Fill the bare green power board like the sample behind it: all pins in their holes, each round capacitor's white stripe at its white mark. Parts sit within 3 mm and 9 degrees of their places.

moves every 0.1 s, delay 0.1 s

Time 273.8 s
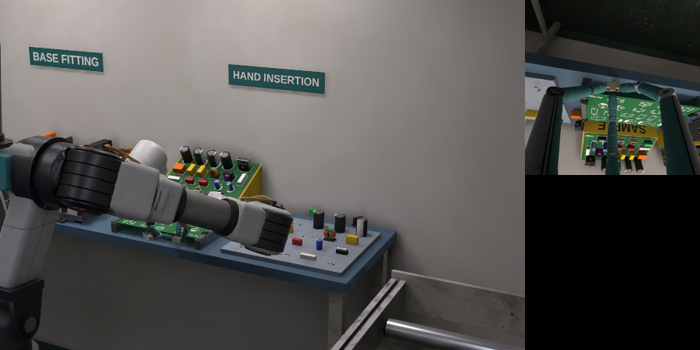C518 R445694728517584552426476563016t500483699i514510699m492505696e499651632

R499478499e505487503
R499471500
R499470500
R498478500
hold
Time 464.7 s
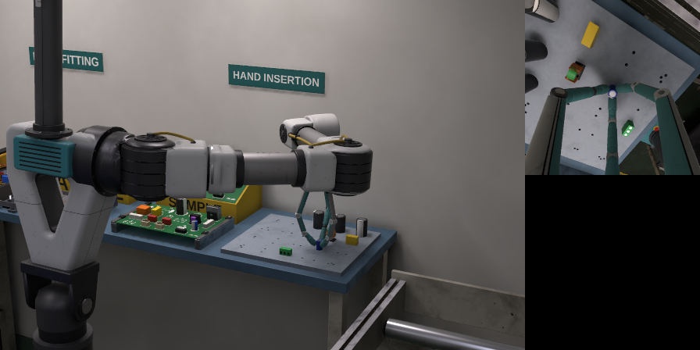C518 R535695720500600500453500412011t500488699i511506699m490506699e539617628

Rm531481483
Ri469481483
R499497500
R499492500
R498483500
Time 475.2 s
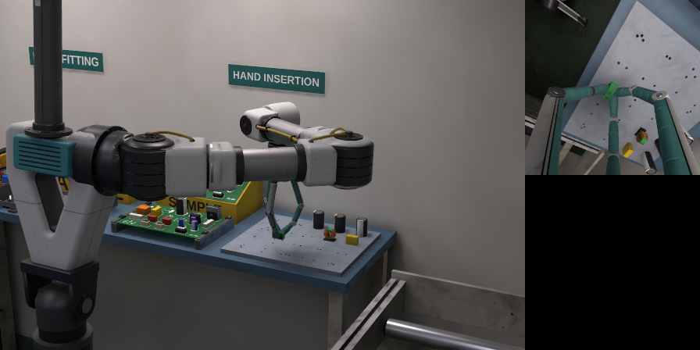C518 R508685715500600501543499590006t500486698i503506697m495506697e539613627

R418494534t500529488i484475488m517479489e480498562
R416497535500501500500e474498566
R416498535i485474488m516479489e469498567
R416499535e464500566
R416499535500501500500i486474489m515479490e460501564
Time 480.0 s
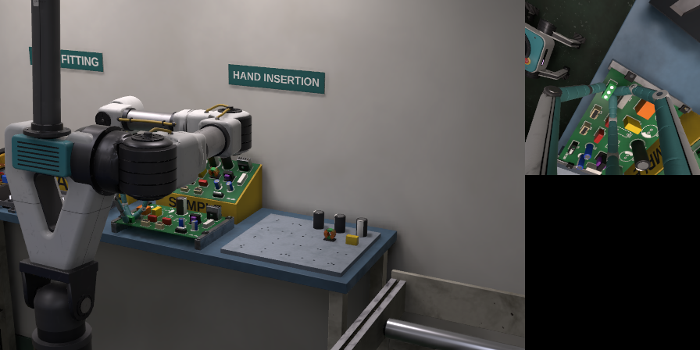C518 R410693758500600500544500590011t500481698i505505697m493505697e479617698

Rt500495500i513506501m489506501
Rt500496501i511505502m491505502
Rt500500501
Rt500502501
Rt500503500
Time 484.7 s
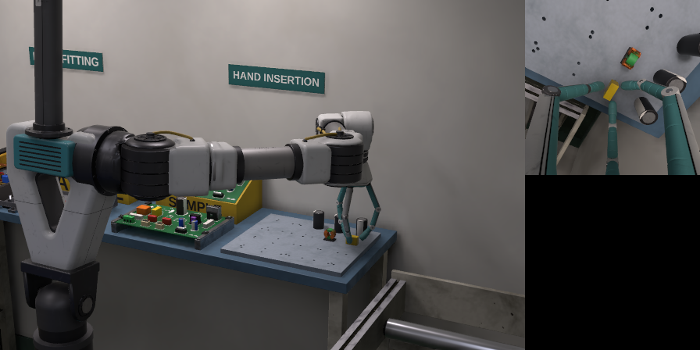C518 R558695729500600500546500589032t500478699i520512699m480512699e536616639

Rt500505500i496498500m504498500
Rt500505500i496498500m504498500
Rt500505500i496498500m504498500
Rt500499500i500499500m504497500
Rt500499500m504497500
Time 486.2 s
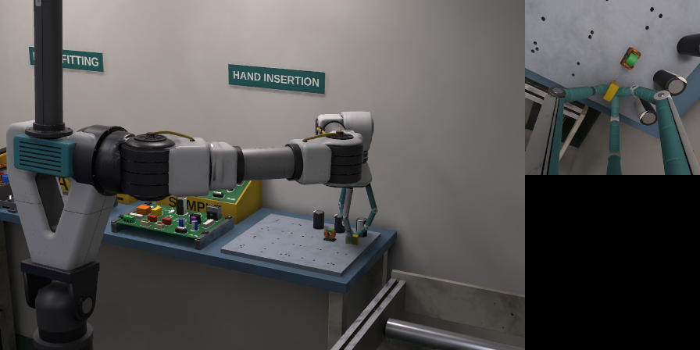C518 R558695729500600500546500589007t500487698i504507696m496507697e536616639

R487457503500498500500
R468453508500490500500e498481506
R449458514500481500500e497482510
R431471519500474500500
R422484521499471500500
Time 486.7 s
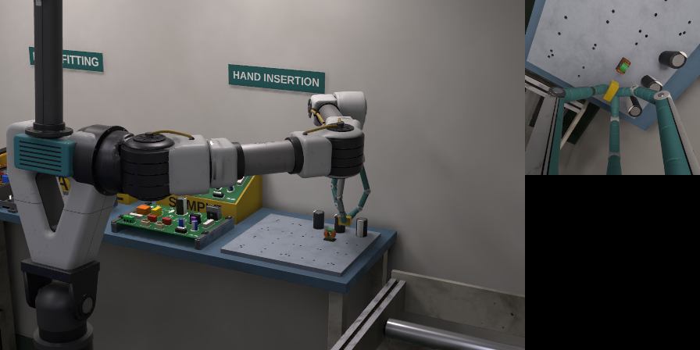C518 R551681732500600501539499592007t500487698i504507696m496507697e536611640

R417493523499470500500
R416496523500470500500e488500528
R415498523500470500500e485499532
R415498523500470500500e482499536
R414499523500470500500e479500539
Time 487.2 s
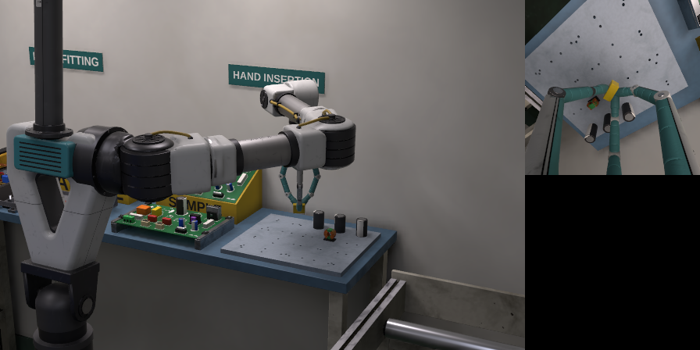C518 R520678740500600500500500600007t500487698i504507696m496507697e532609649

R414500524500469500500e476501541
R414499524500469501500e473501542
R415499523500469501500e470501543
R415499523500470501500e466501544
R415499523500470501500e462501545
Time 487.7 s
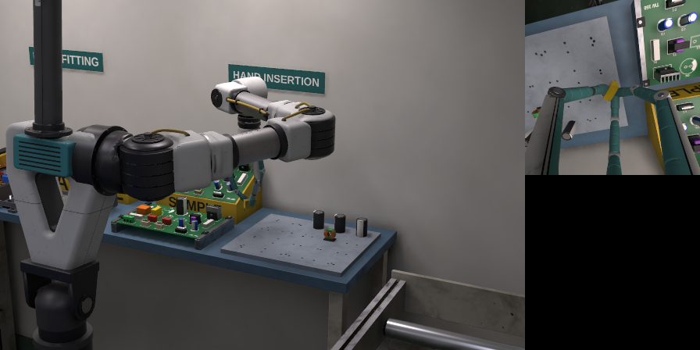C518 R485678751500600500456500590007t500487698i504507696m496507697e520609669

R415499524501470500500e458501545
R415499524501470500500e454501544
R415498524501470500500e450501543
R417501522501470500500e447502541
R426511520500473500500
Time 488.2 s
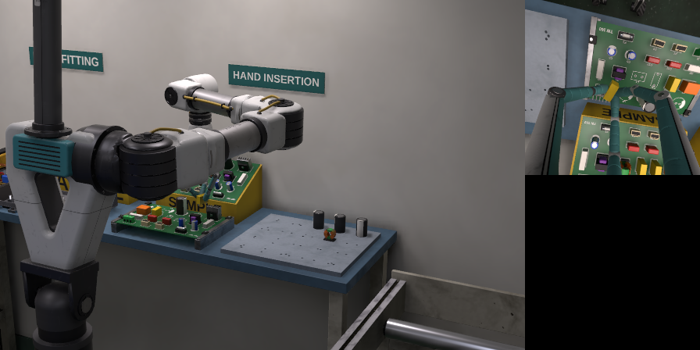C518 R455678759500600500427500569007t500487698i504507696m496507697e506608683

R439522516500478500500
R460528510500486501500
R478527505
R491518501t500526490m525478485
R497509500501499500500
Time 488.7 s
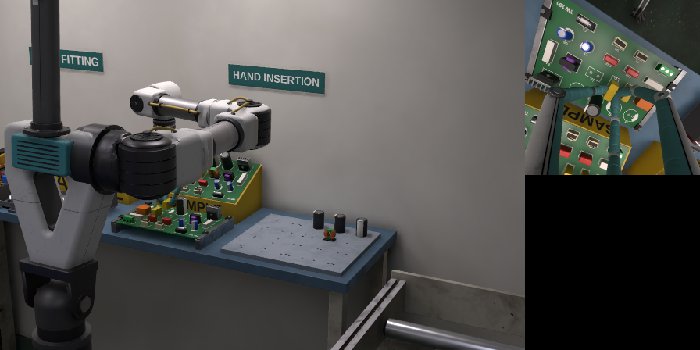C518 R434685765500600499411500546007t500487698i504507696m496507697e490613693

hold
hold
hold
hold
R500499500500501499500
hold
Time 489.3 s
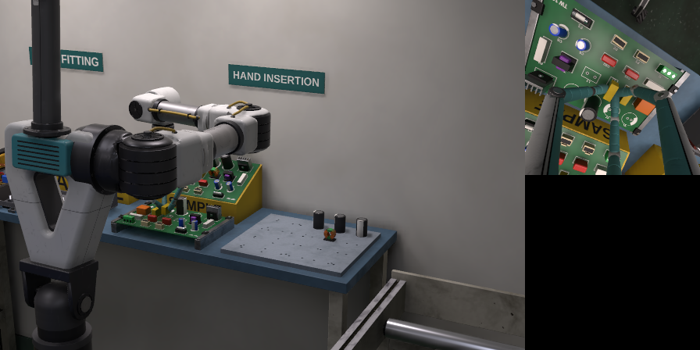C518 R433688766500600500411500545007t500486698i504507696m496507697e490614693

R501500500499501498500
R500501499
R499503499
R498504499
R499504499
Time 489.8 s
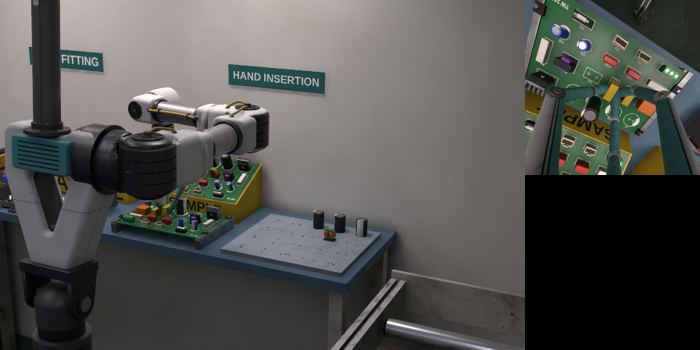C518 R434688766501600499411502546007t500486698i504507696m496507697e489614694

R499504500
R499505500
R499505500
R499506499
R499506499
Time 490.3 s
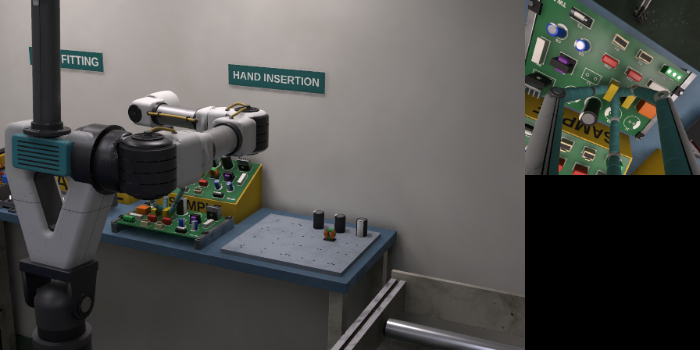C518 R434691766501600499411502546007t500486698i504507696m496507697e489615694

R499506499
hold
hold
hold
R499501499
R499499499t500519493i481484490m519483489
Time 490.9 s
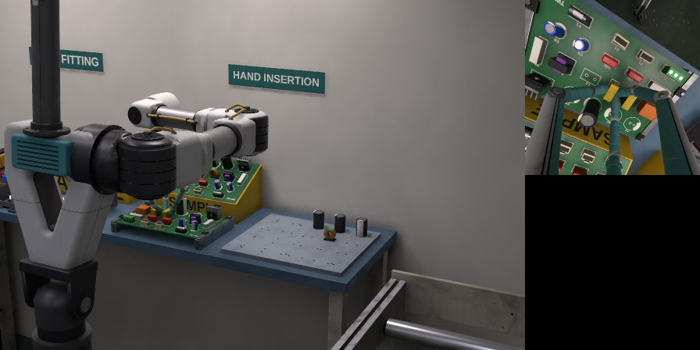C518 R433692766502600500411502546007t500487698i504507696m496507697e489616694

Rt500507498i493495497m507494497
Rt500499500i501500500m499500500
Rt500499500i501501500m499501500
Rt500499500i501501500m499501500
Rt500498500i502500500m498500500
Rt500494500i507502500m493502500
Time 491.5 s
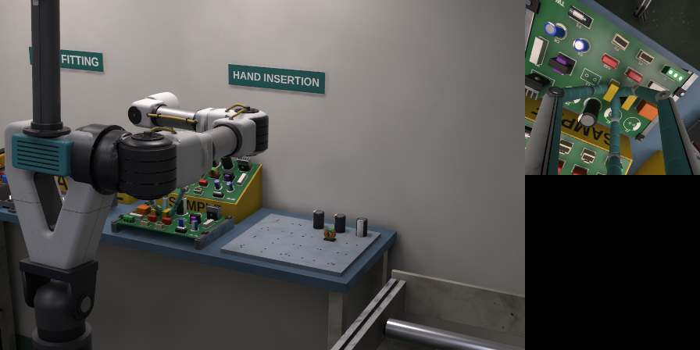C518 R434692766502600499411502546013t500484699i506509697m494509697e489616694

Rt500492500i512503501m487503501
Rt500495501i511502502m489502502
Rt500499501
R499497500
R499490500i501500501m499500500
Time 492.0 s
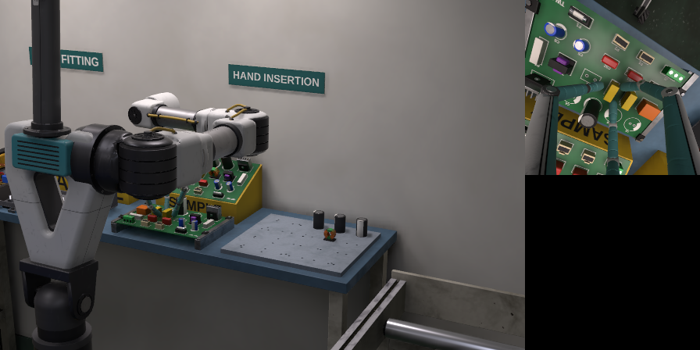C518 R434692766501600499411502546032t500477699i518511699m482512699e489616694

R501480500t500498500i502501501m498501500
R510466498501501500500e509480496
R523456495501503500500
R544461492500505500500i501500500m499500500
R562473489500508500500
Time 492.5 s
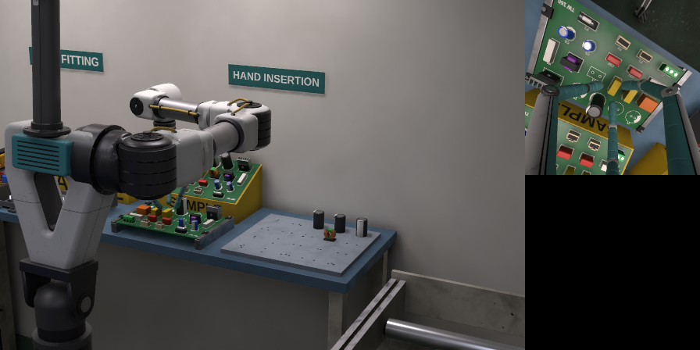C518 R436684765501600500412501547035t500475700i520512700m479513699e491611693

R575487487499509500500
R581494486500509500500e546498465
R582497485500509500500e543499464
R582498485500509500500e540499463
R582498485500510500500e536501464
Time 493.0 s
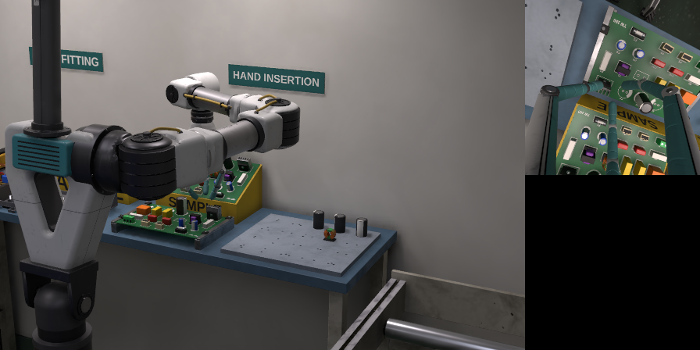C518 R463677761501600500417501556036t500475700i521512700m479512699e508608681

R583499485500510500500e533502464
R583499486500510500500e529502466
R583499486500509500500e525502469
R583499486500509499500e521501471
R582499485500509499500e518501474
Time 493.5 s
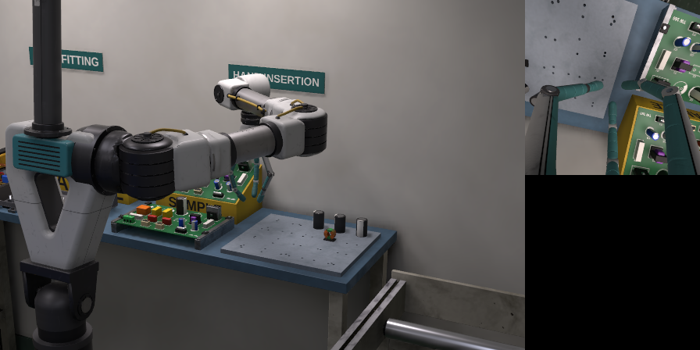C518 R496677756500600500425500567036t500475700i521512700m479512699e521609667

R582498485500509499500e515501477
R582499485500509500500e512502481
R583499485500510500500e509502485
R583498485500510499500e506501490
R583498485500510499500e502501496
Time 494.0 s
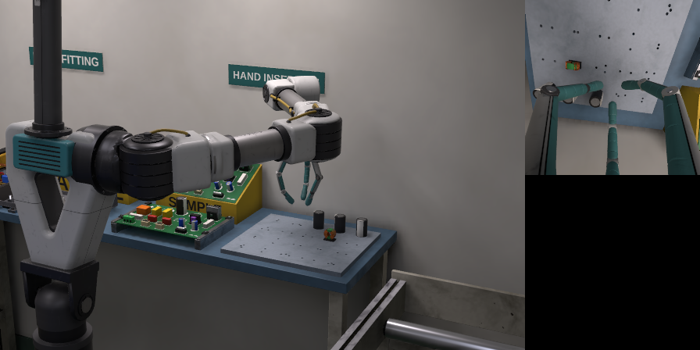C518 R531677750499600500435500576036t500475700i521512700m479512699e528609657

R581499485500509499500e498501502
R575506486500508499500e494504508
R564514488501507499500e493507513
R543520491
R524520495500503499500
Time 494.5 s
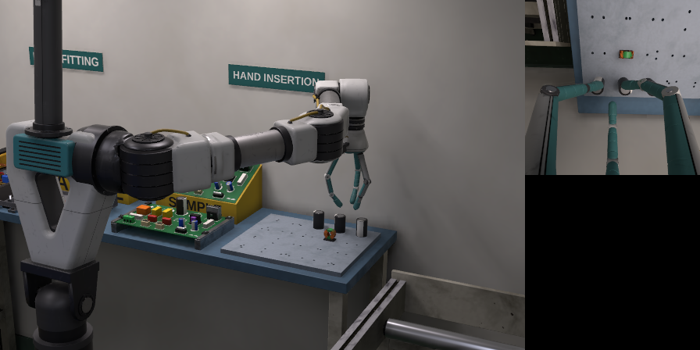C518 R559679745499600500444500583036t500475700i521512700m479512699e527609658

R509514497
hold
R499502499
hold
hold
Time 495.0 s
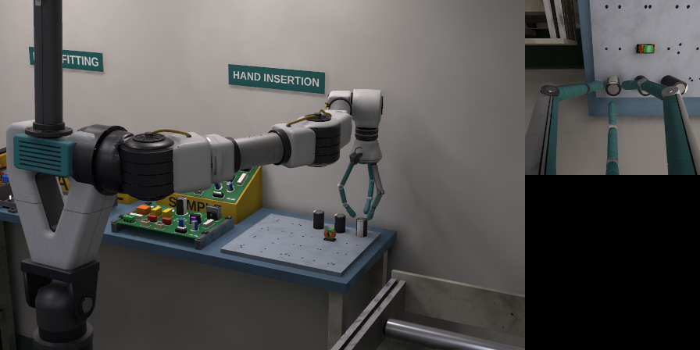C518 R566684744500600500446500584036t500475700i521512700m479512699e526612660

hold
hold
hold
R497498499
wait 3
R498505499
R497512500
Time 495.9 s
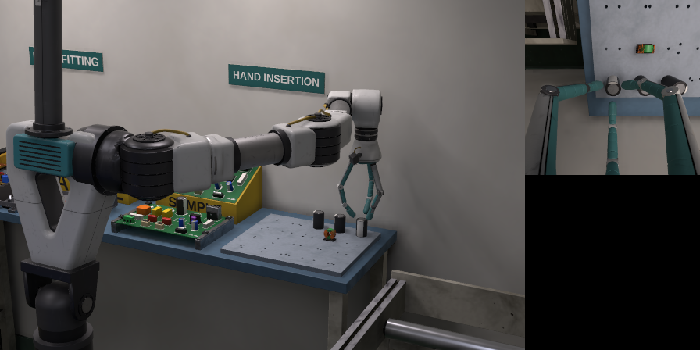C518 R565684744500600500446500584036t500475700i521512700m479512699e526612660

R497516500
R498514500
R498509499
Rt500503500i497498500m502499500
Rt500505500i495497500m504498500
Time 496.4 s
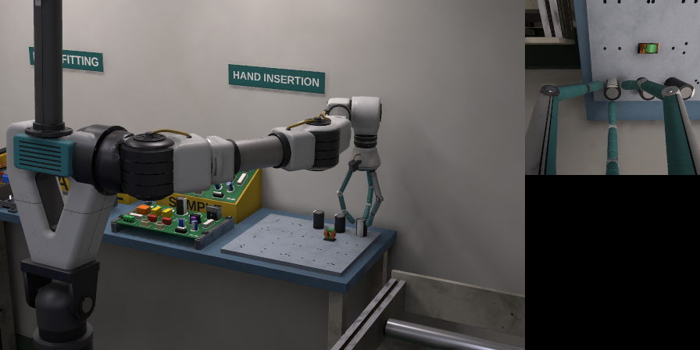C518 R565689744500600500446500584036t500475700i521512700m479512699e526614660

Rt500505500
Rt500505500i495497500m504498500
Rt500501500i499500500m504497500
Rt500506498i493496497m506496498
Rt500516494i480488491m519489492
Rt500521493i474485489m524486490
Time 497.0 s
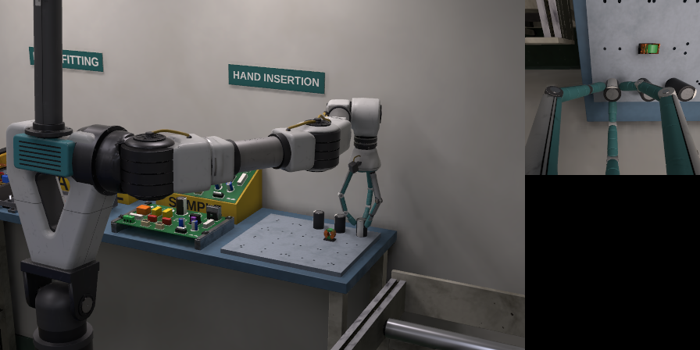C518 R565690744500600500446500584027t500480700i517510700m483510700e526614660

Rt500519493i476486490m524486490
hold
R498497499
R498492499i477485490
R498483499
